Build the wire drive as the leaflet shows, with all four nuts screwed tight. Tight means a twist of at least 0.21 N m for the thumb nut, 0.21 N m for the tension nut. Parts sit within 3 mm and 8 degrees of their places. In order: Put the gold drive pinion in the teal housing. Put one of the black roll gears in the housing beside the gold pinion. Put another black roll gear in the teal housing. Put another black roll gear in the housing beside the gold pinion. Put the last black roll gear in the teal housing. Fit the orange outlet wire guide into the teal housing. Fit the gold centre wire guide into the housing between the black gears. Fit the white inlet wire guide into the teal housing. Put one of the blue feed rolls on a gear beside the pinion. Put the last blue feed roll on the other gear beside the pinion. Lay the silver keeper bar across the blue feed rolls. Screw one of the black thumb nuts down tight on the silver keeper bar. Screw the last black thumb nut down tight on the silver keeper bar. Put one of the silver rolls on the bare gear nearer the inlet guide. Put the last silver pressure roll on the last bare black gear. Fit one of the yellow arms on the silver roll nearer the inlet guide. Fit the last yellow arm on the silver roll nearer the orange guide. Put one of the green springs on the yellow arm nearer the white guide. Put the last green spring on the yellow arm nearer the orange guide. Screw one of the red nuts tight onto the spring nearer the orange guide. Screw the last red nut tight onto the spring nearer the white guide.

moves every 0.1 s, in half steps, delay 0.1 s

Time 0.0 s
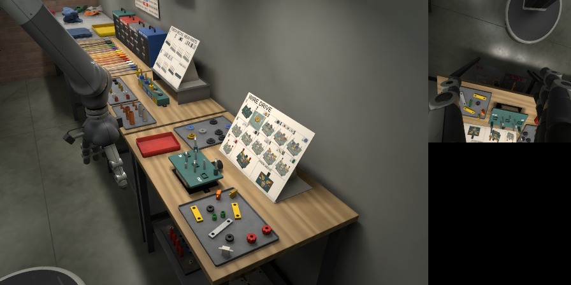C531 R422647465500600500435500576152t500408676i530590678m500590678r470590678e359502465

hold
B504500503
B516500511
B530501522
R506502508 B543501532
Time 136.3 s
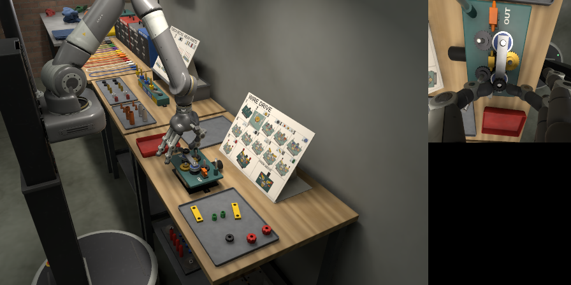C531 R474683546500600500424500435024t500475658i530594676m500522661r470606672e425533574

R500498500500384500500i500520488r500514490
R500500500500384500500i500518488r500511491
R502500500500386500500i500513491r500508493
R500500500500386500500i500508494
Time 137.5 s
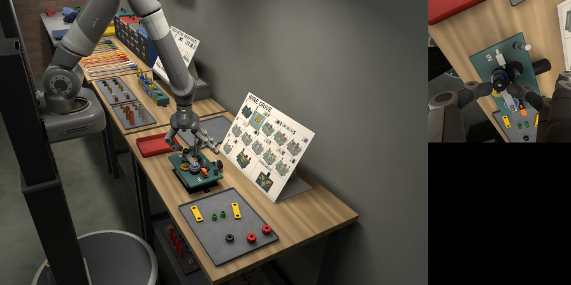C531 R474683546500600500597500523024t500475658i530619662m500523661r470624657e429526544

R500500500500480500500
Ri500503497
hold
Rt500504500i500508493m500495499
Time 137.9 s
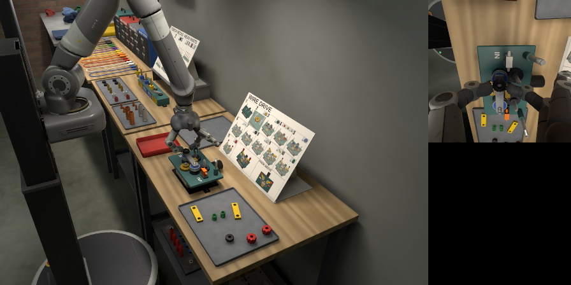C531 R474683546500600500591500541024t500475658i530616664m500523661r470624657e429526543

R500500498500504500500t500502499m500496498r500499501
R500500500500508500500t500506497i500505496m500490495r500495504
R500500500500514500500t500501499i500506495m500497499r500501500
R500500500500524500500t500504498i500502498m500492497r500497503
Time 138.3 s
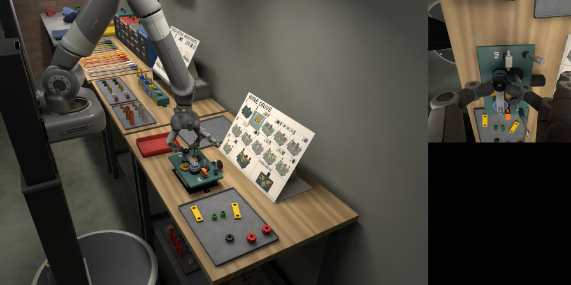C531 R474683546500600500593500537020t500477658i530620661m500520660r470622659e429526543

R498500500500560500500t500508496i500497502m500486493r500493506
R498500500500598500500t500509495i500492506m500484492r500492506
R498500500500614500500t500510495i500492506r500492506
R498500500500616500500t500509496i500496503m500485493r500492506
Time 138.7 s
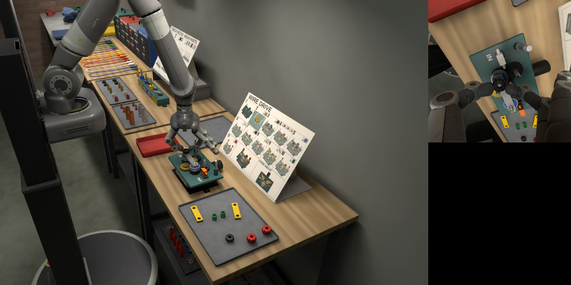C531 R474683546500600500599500483020t500477658i530612667m500520660r470615665e428526550

R498500500500616500500i500499501r500492505
R500500500500614500500t500508496m500486493r500492505
R500500502500614500500t500507496i500500499m500487494r500493504
R500500502500614500500i500499500m500488494r500492505
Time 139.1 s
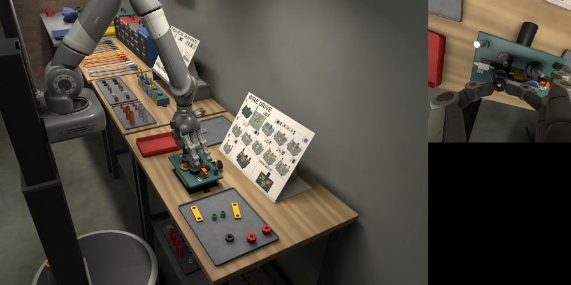C531 R474683546500600500549500413019t500477658i530609670m500520660r470606671e427528560

R500500500500614500500t500506497r500492504
R500500500498614500500i500494503m500489495
R500500500498614500500i500493504
R500502500500616500500i500493504r500497501
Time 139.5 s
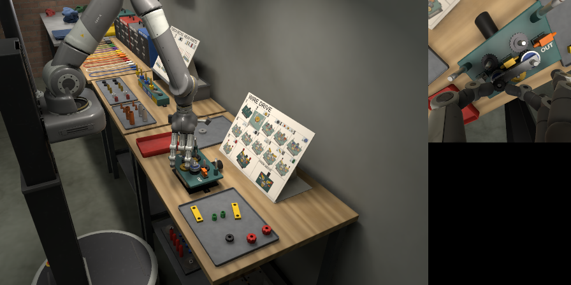C531 R474683546500600500463500407019t500477658i530605672m500520660r470598675e426532571

R500502500500616500500i500494503m500490495r500497501
R500500500500606500500e493524550
R500500500500564500500i500497501
R500500500500520500500i500497501
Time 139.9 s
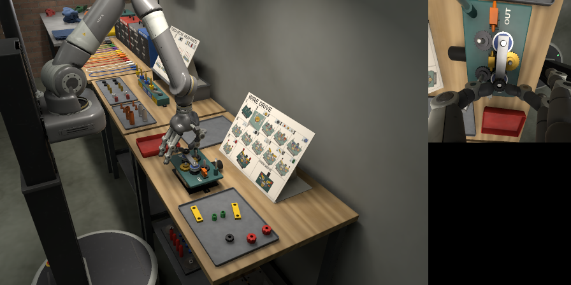C531 R474683546500600500407500464019t500477658i530598675m500520660r470595676e424536581

Ri500497501
hold
Rt500504498m500493497
R500500500500496500500t500501499i500501500m500497499
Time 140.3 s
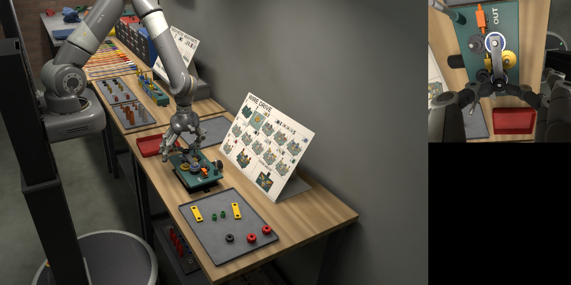C531 R474683546500600500406500467019t500477658i530595676m500520660r470595676e424536581

R500500500500492500500t500499500m500501500
R500500500500486500500t500498500m500502500
R500500500500476500500t500497500m500503500
R500500500500440500500t500498500i500507496r500507497
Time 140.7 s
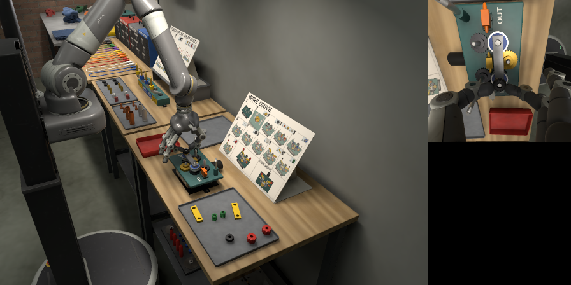C531 R474683546500600500410500456022t500476658i530596676m500522660r470595676e425535579

R500500500500404500500i500516491r500516491
R500500498500388500500i500520488r500517491
R500500498500386500500i500516489r500516490
R500500500500386500500i500513490r500514490
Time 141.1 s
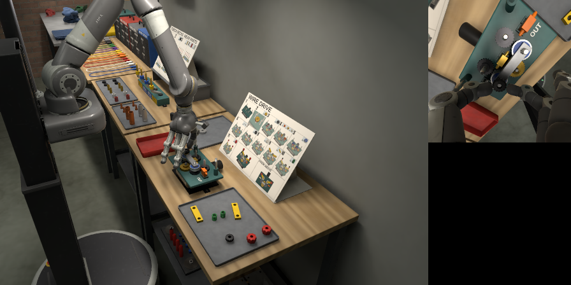C531 R474683546500600500469500405025t500475658i530615665m500523660r470613667e426531569

R500498500500386500500i500509493r500511491
R500498500500386500500i500506495
R500500500500388500500i500503498r500504496
R500500500500386500500r500502498
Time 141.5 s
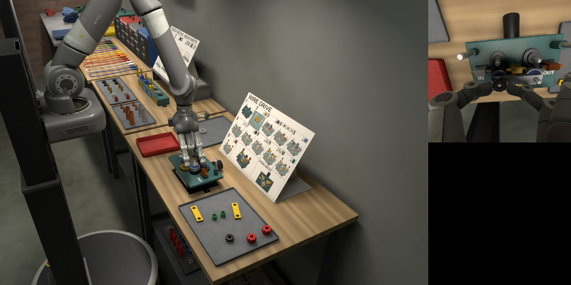C531 R474683546500600500554500416025t500475658i530623659m500523660r470623658e427528558

R500500500500386502500i500503497
R498500500500388502500i500501499
R500500500502388500500
R500500500502388500500
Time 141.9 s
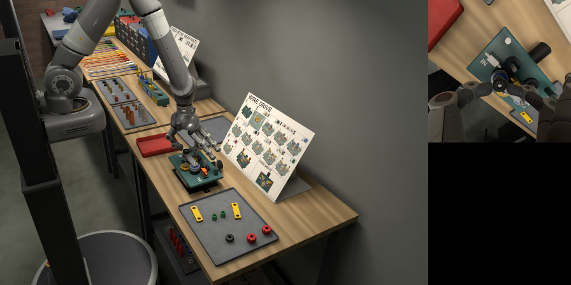C531 R474683546500600500599500488025t500475658i530625657m500523660r470624657e429526549

R500498498500396500500
R500498500500436500500
hold
R500502500500498502500
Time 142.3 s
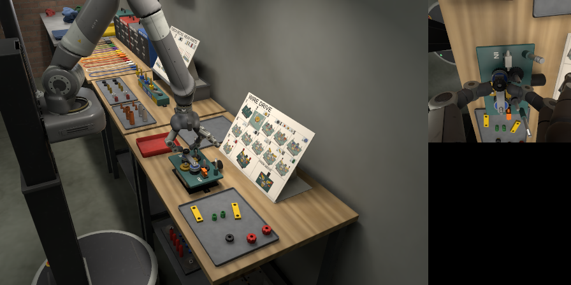C531 R474683546500600500592500539025t500475658i530624657m500523660r470624657e429526543

hold
R500500500500502500500
hold
Rt500504500m500495500
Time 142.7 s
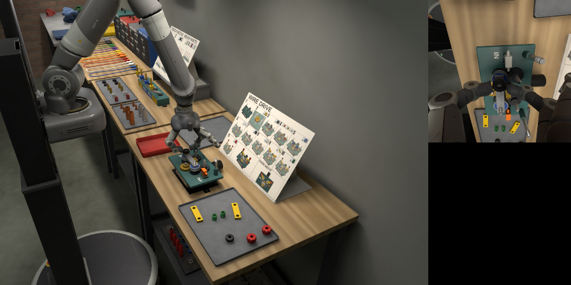C531 R474683546500600500592500538025t500475658i530624657m500523660r470624657e429526543

R500500500500504500500t500502499m500496498r500500501
R500500500500508500500t500506497i500496504m500490495r500496504
R498500500500512500500t500500499i500500499m500498499r500500501
R498500500500524500500t500503499i500498502m500494498r500497503
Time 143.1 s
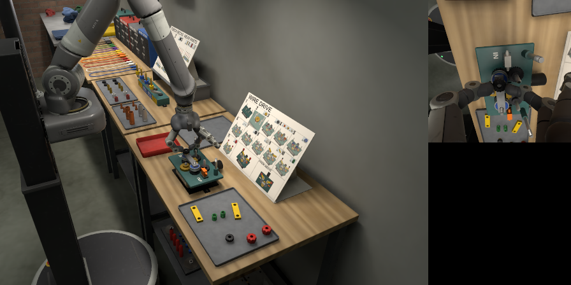C531 R474683546500600500594500534020t500477657i530623659m500520660r470623659e429526544

R498500500500562500500i500496503r500497502
R498500500500596500500t500504499i500493506m500492497r500495504
R498500500500612500500t500504498m500491496r500496503
R498500500500614500500t500505498i500493505m500490496r500492506
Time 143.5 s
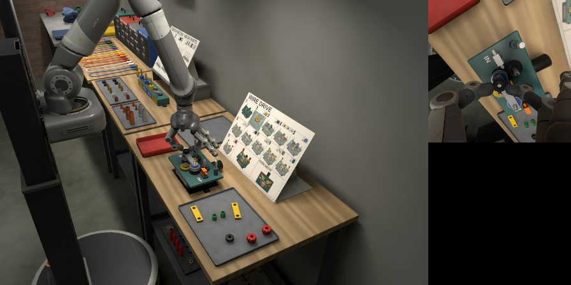C531 R474683546500600500595500470020t500477658i530617663m500520660r470619662e428527550

R498500500500614500500i500494505m500489495
R498500500500616500500t500506497i500493505m500488494r500492506
R498502500500614500500i500494504m500487494r500493505
R498502500498614500500t500507497i500497502r500493504
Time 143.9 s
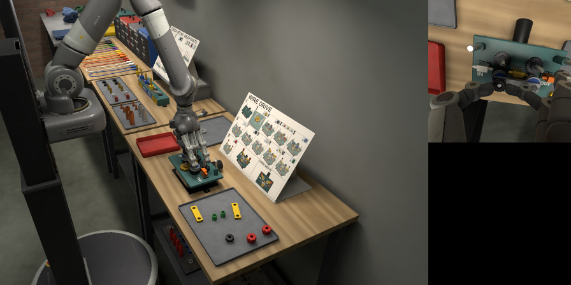C531 R474683546500600501547501412020t500477658i530611668m500520660r470611668e428528557

R498500500498614500500i500496503r500495503
R498502500500614500500i500495503r500495503
R498502502500614500500t500506497i500497502m500488494r500494503
R498502502500614500500i500500499e493520552
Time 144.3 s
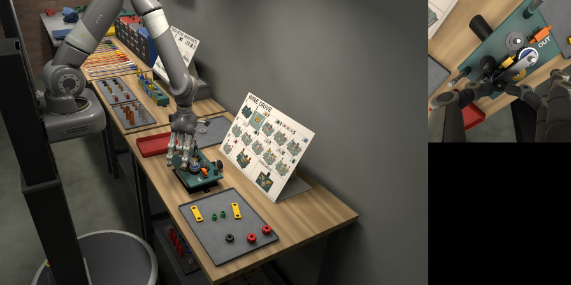C531 R474683546500600500452501412019t500477658i530604672m500520661r470603673e426532571

R498502502500614500500t500505497i500499500m500489495r500496502
R500502502500606502500i500498501r500496502
R500502502498564502500i500494503m500490495r500496502
R500502502498520500500
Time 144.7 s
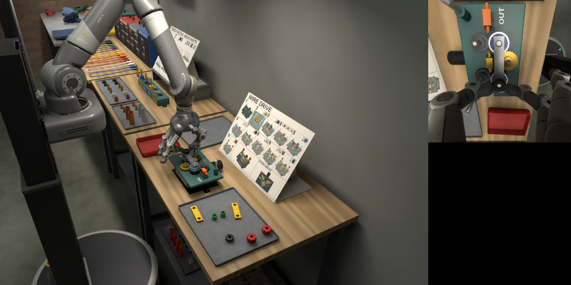C531 R474683546500600500406500466019t500477658i530603673m500520661r470597675e424536581

R500500502500502500500
Ri500496502r500498500
hold
Rt500504498m500492496
R500500502500496500500t500501499i500501500m500497499r500501500
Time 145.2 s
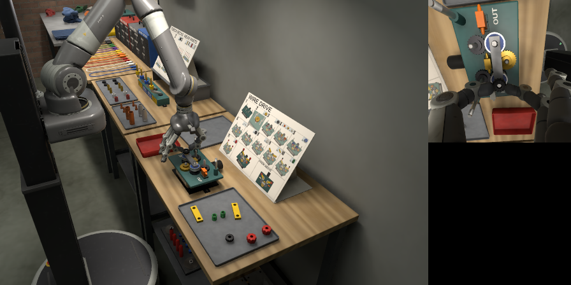C531 R474683546500600500406500467019t500477658i530597676m500520661r470594676e424537582

R500500502500492500500t500499500i500502499m500501500r500502500
R500502502500486500500t500498500m500502500
R500502500500474500500t500497500m500503500
R500500498500438500500t500498500
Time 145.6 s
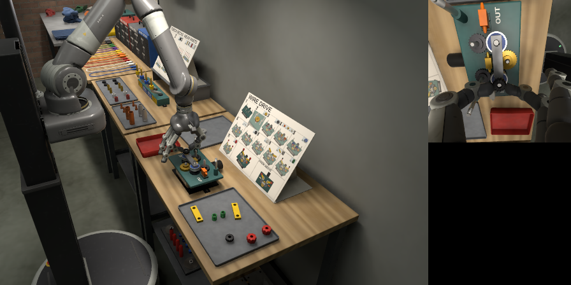C531 R474684546500600500409500459021t500476658i530599675m500521660r470596676e425536580

R500500498500404500500
R500498498500390500500i500512493r500513493
R500498500500388500500i500516490r500517490
R500500500500388500500i500516490r500520487
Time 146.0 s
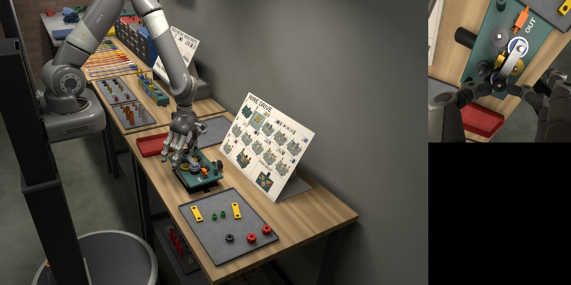C531 R474683546500600500458500409025t500475658i530605672m500523661r470603673e426531569

R500500500502388500500t500501500i500515489r500515489
R500500500502388500500i500510492r500512491
R500498500500388500500i500507494r500507494
R500500500500388500500m500500499r500504497
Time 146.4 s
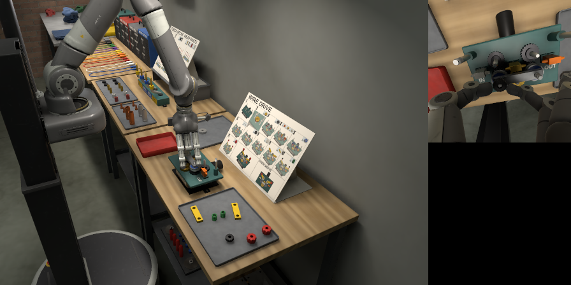C531 R474684546500600500543500410024t500475658i530622660m500523661r470622659e427528558

R500500500500388500500i500502498r500501499
R500500498500390502500r500504496
R500500500500390502500r500503497
R500500500500388500500r500503497
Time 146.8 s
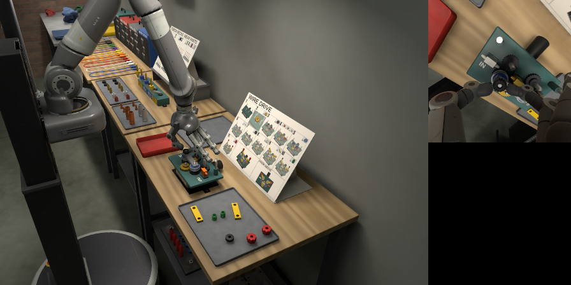C531 R474684546500600500593500464024t500475658i530624657m500523660r470623659e428527551

R500498500502396500500
R500498500502438500500
R500500500500480500500
hold
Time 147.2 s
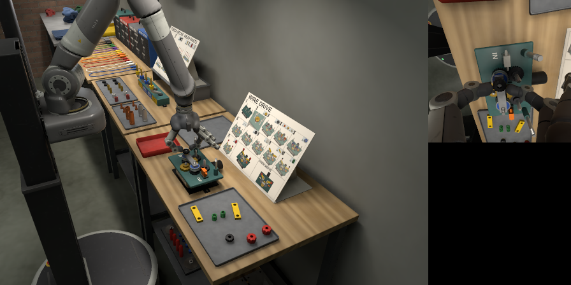C531 R474683546500600500594500535024t500475658i530624657m500523660r470622659e429526544

R500500500
hold
hold
R500500500500504500500m500499500r500503498
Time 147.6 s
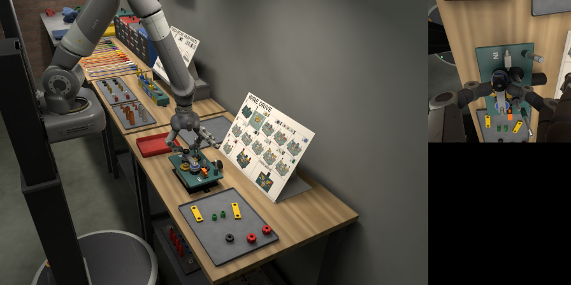C531 R474683546500600500594500535024t500475658i530624657m500523660r470622659e429526544

R500500500500508500500t500504499i500498502m500494498r500501499
R500500500500514500500t500503500i500501500m500497500r500502498
R500500500500526500500t500503499i500499501m500495498r500499500
R498500500500560500500t500507496i500495504m500488494r500495504
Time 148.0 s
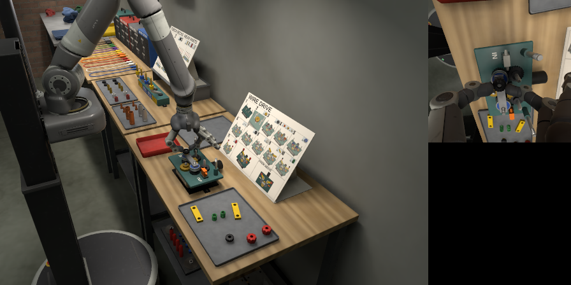C531 R474683546500600500597500526020t500477658i530625657m500520660r470624658e429526545

R498500500500594500500t500511494i500491507m500483490r500492506
R498500500500610500500t500510495i500492506m500483491r500492506
R500500500500612500500t500511495i500495504r500492506
R500500500500612500500t500510495i500498501m500483492r500492505
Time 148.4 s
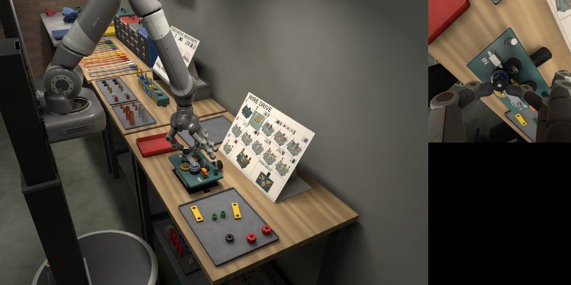C531 R474683546500600500590500456020t500477658i530610669m500521660r470615664e428527553

R500500500500612500500i500499500m500484492r500492505
R500502500500612500500t500509495m500485492r500492505
R500502502498612500500t500509496i500495503m500486493r500492505
R500502500498612500500t500508496i500492504r500492504
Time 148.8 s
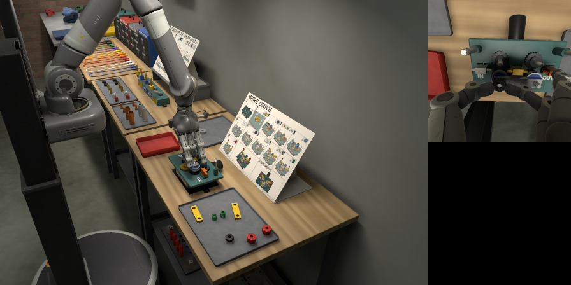C531 R474683546500600501524501403020t500477658i530608670m500520660r470606670e427529563

R500502500500612500500m500487494r500492504
R500502500500612500500i500494503r500493504
R500502500498612500500i500494503
R500502500498610500500t500507496i500494503m500488494r500497502
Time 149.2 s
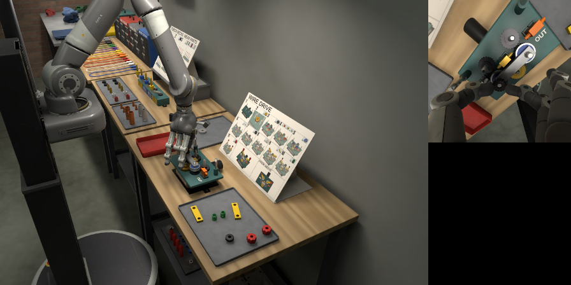C531 R474683546500600501441501419020t500477658i530600674m500520660r470597675e425533575

R500502500500602500500r500498501e495524548
R500502500500564500500
Ri500499500
R500500500500502502500
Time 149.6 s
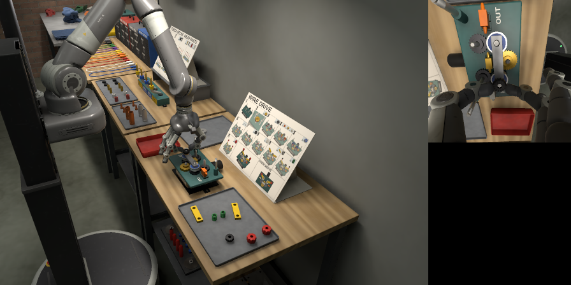C531 R474684546501600500405501467020t500477658i530595676m500520660r470595676e424536582

hold
R500500500500498500500
hold
Rt500505498m500491496
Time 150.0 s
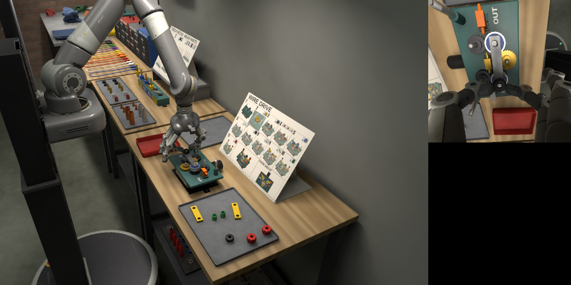C531 R474684546500600500406500467020t500477658i530594676m500520660r470595676e424537582

R500500500500496500500t500502499m500497499
R500500500500492500500t500499500m500501500
R500502500500486500500t500498500m500502500
R500502500500476500500
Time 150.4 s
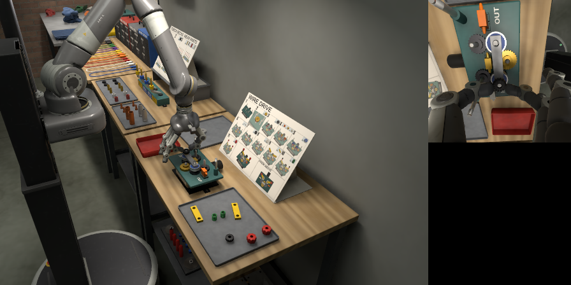C531 R474684546500600500407500463020t500477658i530594676m500521660r470595676e425536581

R500500500500442500500t500498500i500510495r500510495
R500498500500408500500i500517491r500519490
R500498498500392500500i500517491r500520488
R500500498500390500500i500516489r500515490
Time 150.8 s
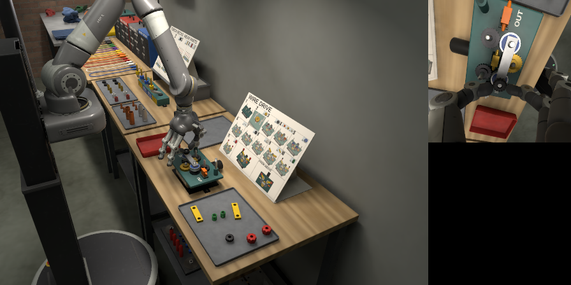C531 R474684546500600500438500421024t500475658i530606670m500522660r470609669e426532572

R500500500500390500500i500514489r500510491
R500500500500390500500i500511491r500511491
R500500500500390500500r500509492
R500500500502392500500i500504497
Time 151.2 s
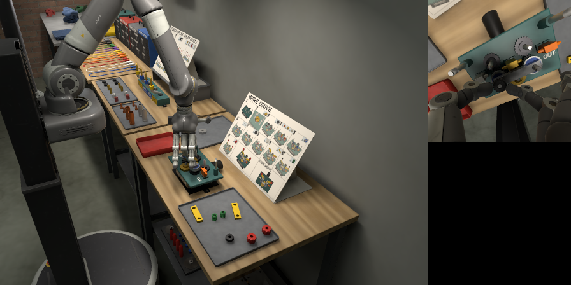C531 R474684546500600500519500402024t500475658i530622659m500522660r470620661e427529562

R500498500502392502500
R500498500500392500500
R500500500500390500500
R498500500500390500500
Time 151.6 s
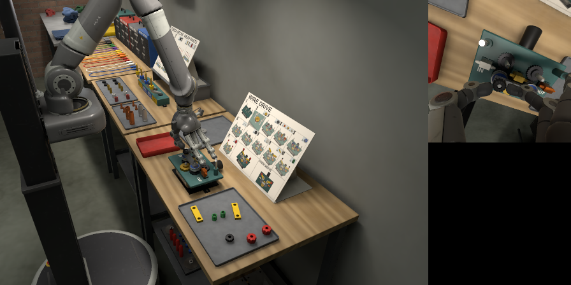C531 R474684546500600500586500449024t500475658i530625657m500522660r470622659e429527552

R500500498500392500500
R500500500500400502500
R500500500500438502500
R500500500500480500500
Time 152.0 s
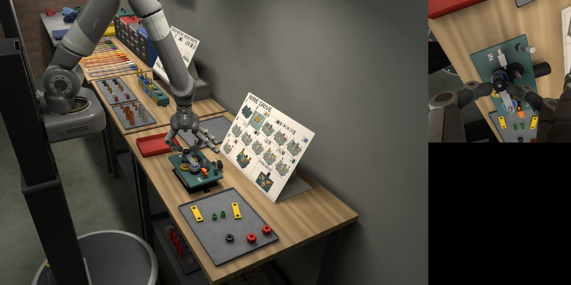C531 R474684546500600500597500524024t500475658i530625657m500522660r470622659e429526545

hold
hold
R500500500500506500500t500501500m500499500r500502498
R500500500500508500500t500504498i500497503m500494497r500501499
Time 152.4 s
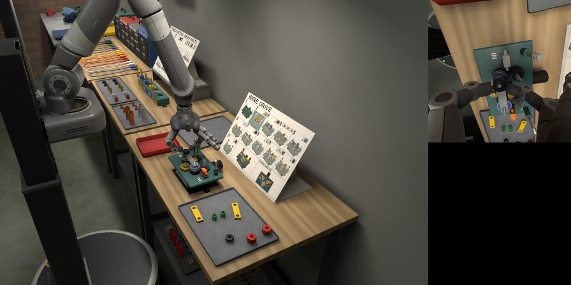C531 R474684546500600500596500527024t500475658i530625657m500522660r470622659e429526545

R500500500500514500500t500503500i500499500m500497500r500502498
R500500500500526500500t500503499i500498501m500495498r500502498
R498500500500558500500t500507497i500496503m500488494r500499501
R498500500500592500500t500511494i500495504m500481490r500495504
